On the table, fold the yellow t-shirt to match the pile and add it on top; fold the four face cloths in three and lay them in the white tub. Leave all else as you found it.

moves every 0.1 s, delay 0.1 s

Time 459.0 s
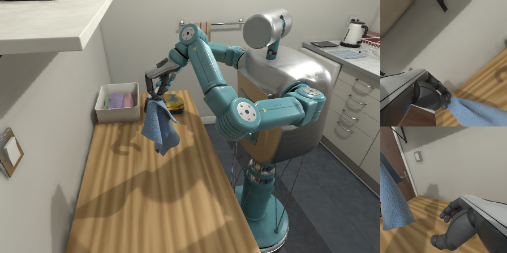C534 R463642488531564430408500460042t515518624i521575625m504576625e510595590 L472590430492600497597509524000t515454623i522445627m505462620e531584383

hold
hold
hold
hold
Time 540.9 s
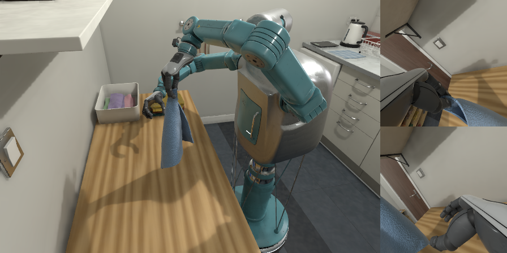C534 R462640484540533415410500457047t515516625i521578625m504578625e513616588 L484590434495600493559509580000t514460624i522450625m504451626e545540400

R498500498500498500500 L503500501500514500500
R498499498499498500500 L503500501500514500500
R498499498 L502500501501514500500
R498500498500498499500 L502500502501514500500
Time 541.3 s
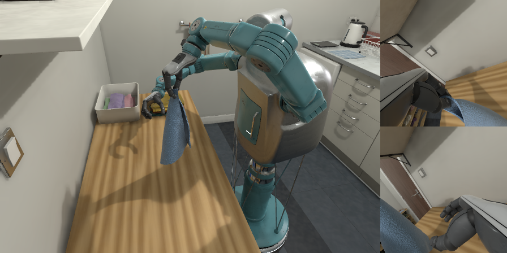C534 R461640484543532416411499455047t515516625i521578625m504578625e512617586 L485590434494600494575509566000t514460624i522451625m504451626e548541394

R498500497500498499500 L502500501500514500500e507502487
R498500497500498500500 L502500501500514500500
R498500498499498500500 L502499501500515500500
R498500497499498500500 L503500501500515500500
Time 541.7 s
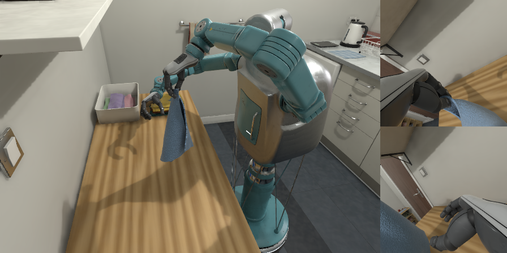C534 R460640483545532417412500452047t515516625i521578625m504578625e511617585 L486590435492600495587509549000t514460624i522451625m504451626e550542388

R498500497500498500500 L503500501501514500500
R498499497500498500500 L502500501501514500500
R498500497500498500500 L502500501500514500500
R498500496500498500500e498506494 L502500501500514500500
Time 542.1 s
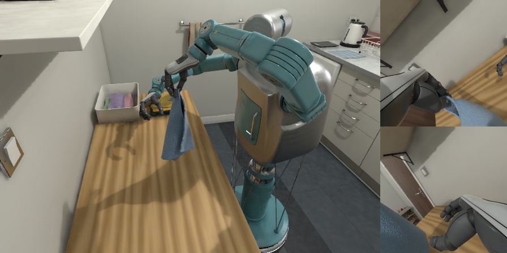C534 R459640481548531418414500449047t515516625i521578625m504578625e509618583 L487589436492600498595509529000t514460624i522451625m504451626e553545381

R498500497500498500500e499507494 L502500502500514500500
R499501497499498499500e499506494 L502500501500515500500
R499500496499498499500e498505494 L503500501500515500500
R498500496500498500500e497504494 L503500501501514499500
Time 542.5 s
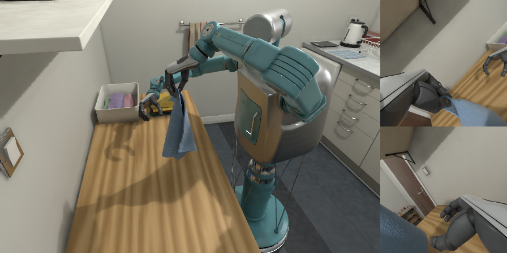C534 R459640480551530419415500447047t515516625i521578625m504578625e508621580 L487589436491600499599509507000t513459624i522451625m504451626e554549376

R498500495500498500500 L502500501501514499500
R498499496 L501500501500514500500e504506491
R499499496500498500500 L502500501500514500500
R499500496500498500500 L503500502500514500500
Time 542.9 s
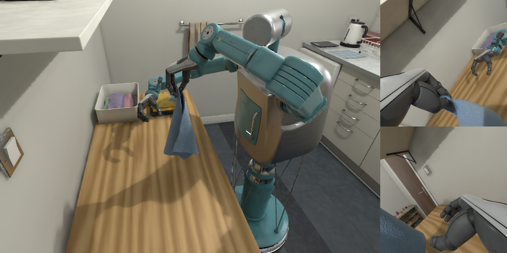C534 R458639478553530421417500445047t515516625i521578625m504578625e507622577 L488590437492600501599508487000t513459624i522451625m504451626e556552372

R498501495499498500500 L502500501501515500500
R498500495499498500500 L502500501501515500500
R499500495500498499500 L502500501500514500500
R499499495500498499500 L502500501500514500500
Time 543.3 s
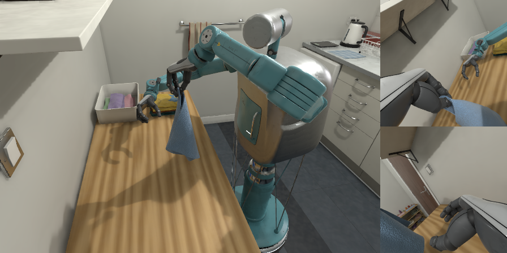C534 R457639476555529422419500442047t515516625i521578625m504578625e506623574 L490590437492600503593509466000t513459624i521451625m504451626e556557368

R498500495500498500500 L502499501500514500500
R498500495500498500500 L502500501500514500500
R498500495500498500500 L502500501500514500500
R499499495499498500500 L502500502500515499500
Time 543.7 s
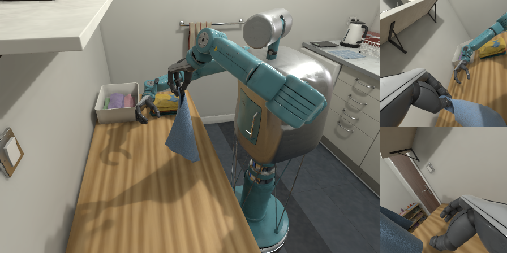C534 R457639474558529424420500440047t515516625i521578625m504578625e504623571 L490590438493600504584509447000t513459624i521451625m504451626e556561366

R499499494499498500500 L502500502501515500500
R499500494 L502501501501514500500e498505499
R499500494500498500500 L502500501500514500500
R499500494500498500500 L502499501500514500500
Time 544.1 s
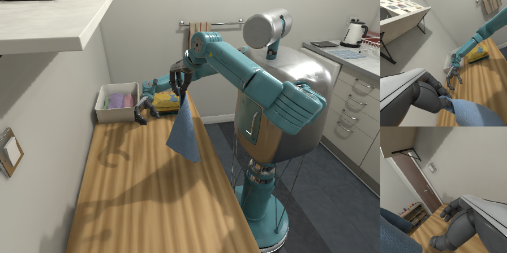C534 R456639472560528425422500437047t515516625i521578625m504578625e502623568 L491590438494600506571509430000t513459624i522451625m504451626e555564365

R499500494500498499500 L502500501500514500500
R499500494500498499500 L502501501500515500500
R499500494499498500500 L502500502500515500500
R499500493499498500500 L502500502500514499500
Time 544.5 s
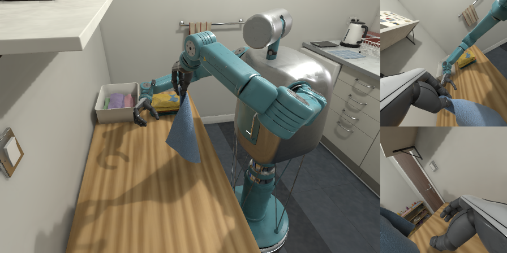C534 R456639469563528427424500435047t515516625i521578625m504578625e501623564 L492590439495600508554509416000t513459624i522451625m504452626e552567365

R499500493500498500500 L502500501500514499500
R499500493500498500500 L502500501500514500500
R499500493500498500500 L502500501500514500500
R499500493500498500500 L502500502500514500500
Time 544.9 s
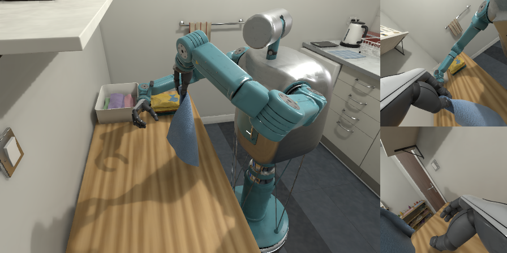C534 R456639466565527429426500432047t515516625i521578625m504578625e500624560 L493589440497600508535509407000t512459624i522451625m504452626e548570366

R499500493500498500500 L502500502500515500500
R499500493 L502500501500515500500
R499499493500498499500 L502500501500514500500e493499507
R500499492 L502500502500514500500
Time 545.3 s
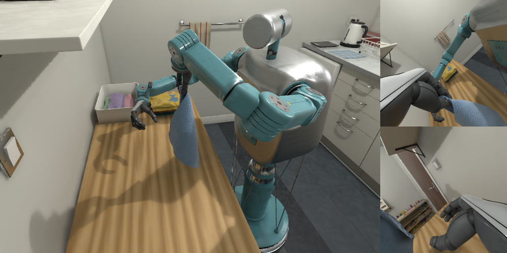C534 R455639463567527431428500431047t515516625i521578625m504578625e498623556 L494589440499600509514509401000t512459624i521451625m504452626e544573369

R500500492499498500500 L502500501500514500500
R500501494 L502500501500511499500
R499500496500499500500 L501500501499507499500
L501500501499504500500
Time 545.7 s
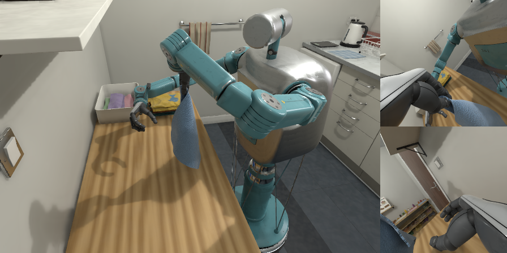C534 R455639460569526432430500429047t515516625i521578625m504578625e497623552 L495590441501600509497509400000t512459624i521452625m504452626e541573372

hold
hold
hold
hold
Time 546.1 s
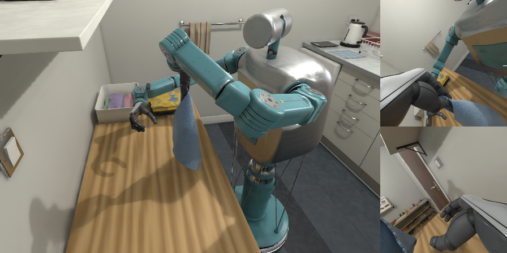C534 R455639460569526433430500428047t515516625i521578625m504578625e497623551 L495590441501600508494508400000t512459624i521452625m504452626e540573373

hold
hold
hold
hold
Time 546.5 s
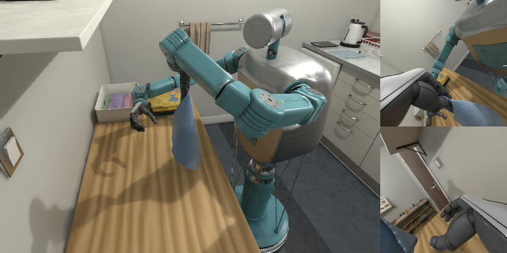C534 R455639460569526433430500428047t515516625i521578625m504578625e497623551 L495590441501600508495508400000t512459624i521452625m504452626e540573373

hold
hold
hold
hold
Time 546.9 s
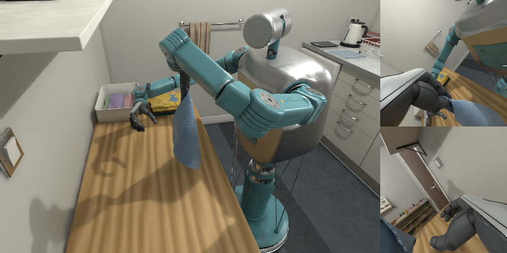C534 R455639460569526433430500428047t515516625i521578625m504578625e497623551 L495590441501600508495508400000t512459624i521452625m504452626e540573373

hold
hold
hold
hold
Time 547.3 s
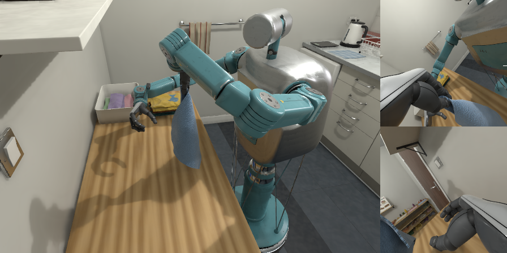C534 R455639460569526433430500428047t515516625i521578625m504578625e497623551 L495590441501600508495508400000t512459624i521452625m504452626e540573373

hold
hold
hold
hold
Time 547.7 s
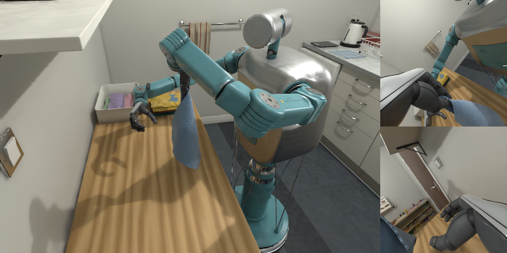C534 R455639460569526433430500428047t515516625i521578625m504578625e497623551 L495590441501600508495508400000t512459624i521452625m504452626e540573373

hold
hold
hold
hold
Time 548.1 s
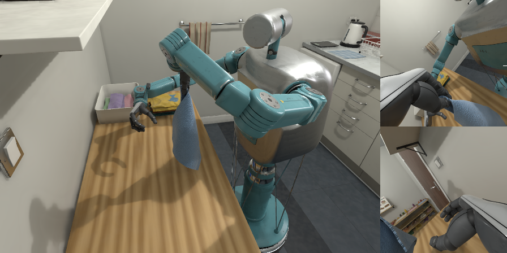C534 R455639460569526433430500428047t515516625i521578625m504578625e497623551 L495590441501600508495508400000t512459624i521452625m504452626e540573373

hold
hold
R504498504500503500500t500503500i500498500m500497500
R509497508500506500500t500507499i500496500m500498500
R514495512501510500500t500502500i500498500m500498500
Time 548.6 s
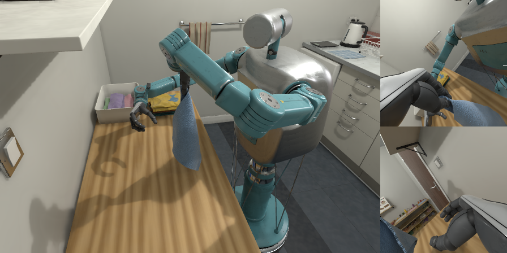C534 R456639461568526432429500430046t515516625i521577625m504578625e498623553 L495590441501600508495508400000t512459624i521452625m504452626e540573373

R517494513501512500500t500507499i500496499m500497499
R519494511501513501500t500499500i500501500m500499500
R518494509501513501500t500498500i500501500
R518495507501512500500
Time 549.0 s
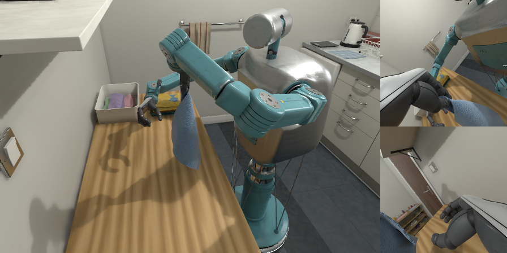C534 R462636465555528421418500443037t515522624i521573625m504574625e504623570 L495590441501600508495508400000t512459624i521452625m504452626e540573373

R517496505500512500500
R515497503500511501500
R514498500500509501500
R514497498500508500500
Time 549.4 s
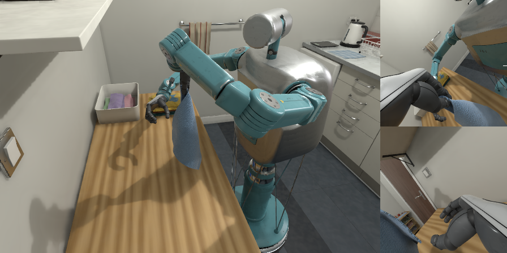C534 R469635467540529413409500458041t515519624i521575625m504575625e507615581 L495590441501600508495508400000t512459624i521452625m504452626e540573373

R514497497500508499500e486444495
R512498497500509500500e488450491
R512501496501510500500e489462484
R513501492502511500500
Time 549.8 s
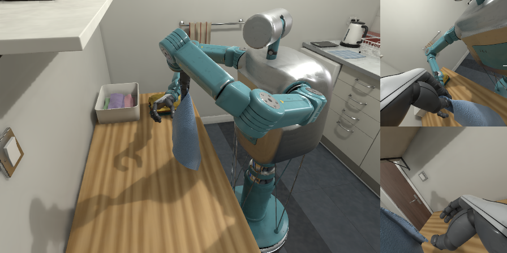C534 R474633466528528408405500470041t515519624i521575625m504575625e503595581 L495590441501600508495508400000t512459624i521452625m504452626e540573373

R514501488502511500500
R511502486502510500500
R508502486501508500500
R505503486
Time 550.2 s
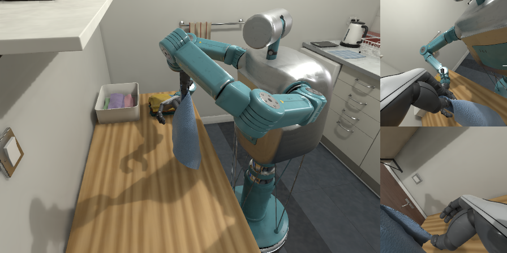C534 R479634461514530406401500486041t515519624i521575625m504575625e498585571 L495590441501600508495508400000t512459624i521452625m504452626e540573373

R504505485500501500500
R503505485
R503505485
R503505486
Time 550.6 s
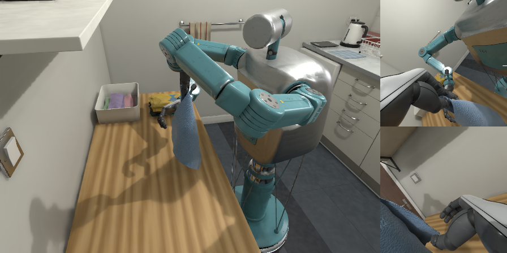C534 R481636455510531405401500490041t515519624i521575625m504575625e494586563 L495590441501600508495508400000t512459624i521452625m504452626e540573373

R502505486
R501504487
R502504488
R501503491e497499489
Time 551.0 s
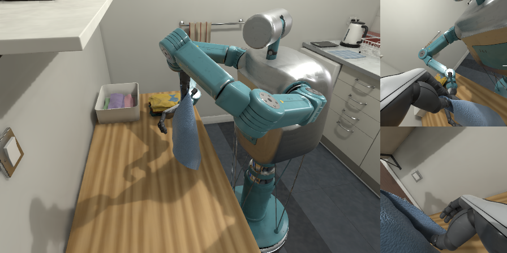C534 R481638449510531405401500489041t515519624i521575625m504575625e492588557 L495590441501600508495508400000t512459624i521452625m504452626e540573373

R500502494
hold
hold
hold
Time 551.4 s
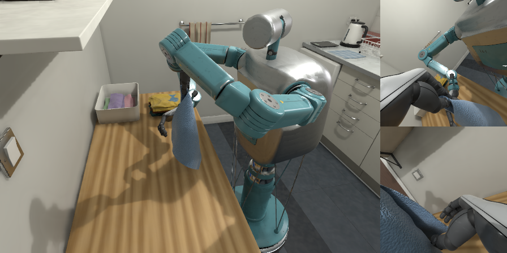C534 R482639446510531405401500489041t515519624i521575625m504575625e491588553 L495590441501600508495508400000t512459624i521452625m504452626e540573373

hold
hold
hold
hold
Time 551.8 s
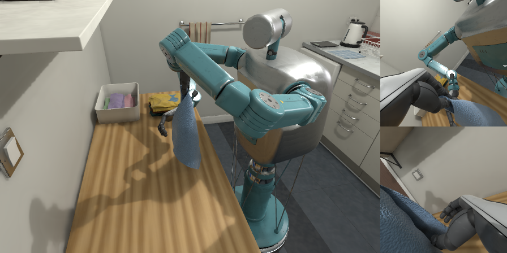C534 R482639446510531405401500489041t515519624i521575625m504575625e491588553 L495590441501600508495508400000t512459624i521452625m504452626e540573373

hold
hold
hold
hold
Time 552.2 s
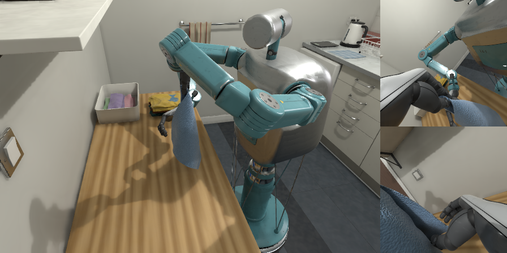C534 R482639446510531405401500489041t515519624i521575625m504575625e491588553 L495590441501600508495508400000t512459624i521452625m504452626e540573373

hold
hold
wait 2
Rt500505500i500496500m500495500
hold
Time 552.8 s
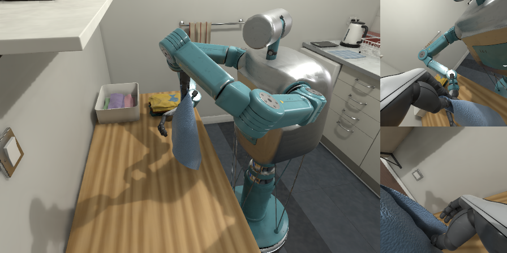C534 R482639446510531405401500489041t515519624i521575625m504575625e491588553 L495590441501600508495508400000t512459624i521452625m504452626e540573373

Ri500496500m500495500
Rt500504500i500496500m500495500
Ri500496500m500495500
Rt500504500i500496500m500495500
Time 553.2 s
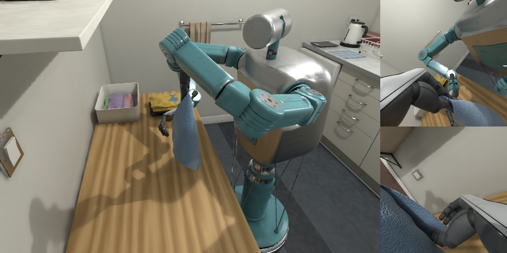C534 R482639446510531405401500489029t515524624i521569625m504568625e491588553 L495590441501600508495508400000t512459624i521452625m504452626e540573373

Rt500504500i500496500m500495500
Rt500504500i500496500m500495500
Rt500504500i500496500m500495500
Rt500504500i500496500m500495500
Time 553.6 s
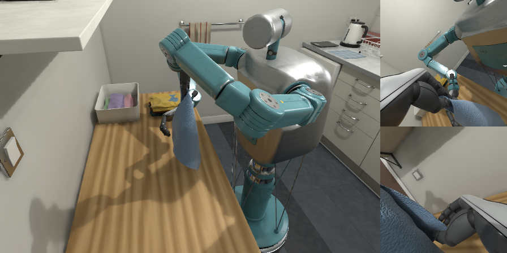C534 R482639446510531405401500489019t515529624i521564625m504562625e491588553 L495590441501600508495508400000t512459624i521452625m504452626e540573373

Rt500504500i500496500m500495500
Rt500504500i500496500m500495500
Rt500504500i500496500m500495500
Rt500504500i500496500m500495500
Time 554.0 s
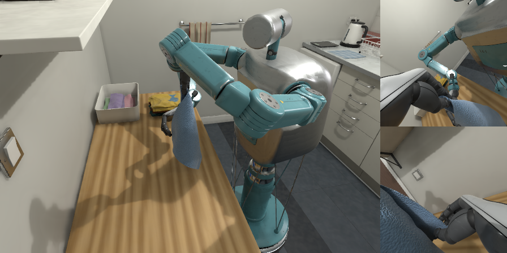C534 R482639446510531405401500489009t515534624i521559625m504555626e491588553 L495590441501600508495508400000t512459624i521452625m504452626e540573373

Rt500504500i500496500m500495500
Rt500504500i500496500m500494500
Rt500505500i500495500m500494499
Rt500506500i500495500
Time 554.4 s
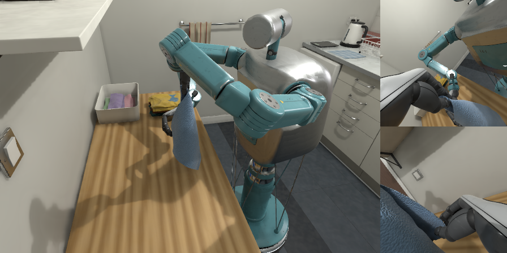C534 R482639446510531405401500489002t516536625i521555625m504551627e491588553 L495590441501600508495508400000t512459624i521452625m504452626e540573373

Rt499504499i500494499
Rt499502499i500493499
Rt500511497i499494498m501495497
Rt502527490i498486494m501490495
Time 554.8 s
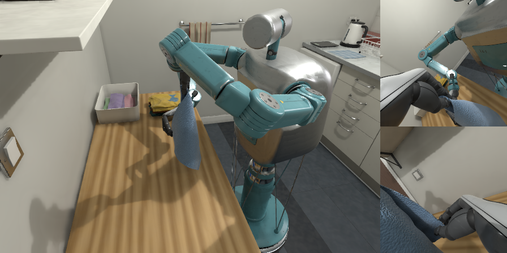C534 R482639446510531405401500489000t516535626i522552626m504549627e491588553 L495590441501600508495508400000t512459624i521452625m504452626e540573373

Rt504540481i497477488m501486492
Rt505544475i497473484m501484490
Rm502483490
Ri497473485
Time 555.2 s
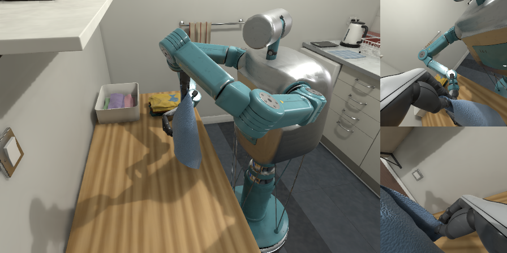C534 R482639446510531405401500489000t517538625i522552626m504550627e491588553 L495590441501600508495508400000t512459624i521452625m504452626e540573373

hold
hold
hold
Rt505543476
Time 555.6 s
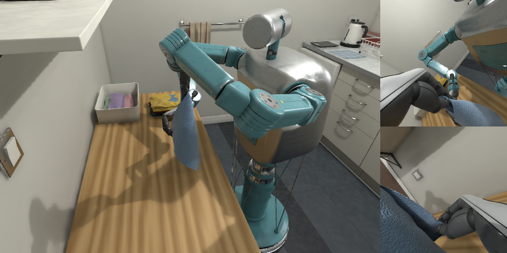C534 R482639446510531405401500489000t516539625i521552626m503548626e491588553 L495590441501600508495508400000t512459624i521452625m504452626e540573373

hold
hold
hold
hold
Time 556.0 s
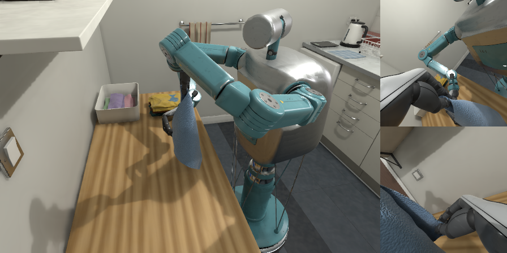C534 R482639446510531405401500489000t516539625i521552626m503548626e491588553 L495590441501600508495508400000t512459624i521452625m504452626e540573373

Ri497471484
hold
hold
hold
hold
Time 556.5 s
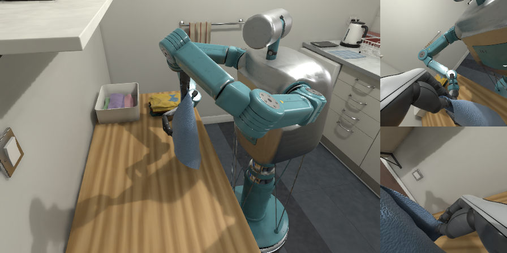C534 R482639446510531405401500489000t516539625i521552626m503548626e491588553 L495590441501600508495508400000t512459624i521452625m504452626e540573373

hold
R498499503500499499500 L499500499501497500500
R496498507499497499500 L499500498501494501500
R494497511498494498500 L499500497501490501500
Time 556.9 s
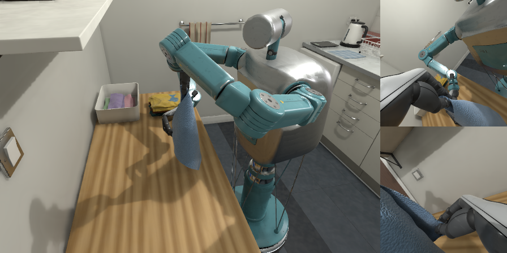C534 R481639447511531405401501489000t516539625i521552626m503548626e492588554 L495590441501600509496509400000t512459624i521452625m504452626e541573373

R493497514498493498500 L498500497501487501500
R492496516500492499500 L498501496501486500500
R493495515501492499500 L498502496500486500500
R493494514502492500500 L498502496501486501500
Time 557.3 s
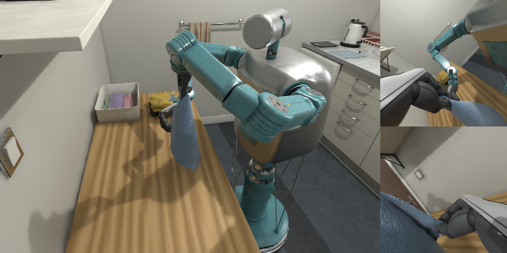C534 R479637452521529406402503479000t516539625i521552626m503548626e494589564 L494590440498599510514510401000t512458624i522451625m504452626e545573369

R494494514502492501500 L497502496501486501500e513497490
R494494514504493501500 L498502496501486501500e513495491
R494494514505493501500 L498502496501486501500e512496492
R495493513506493502500 L498503496501486501500e511497493
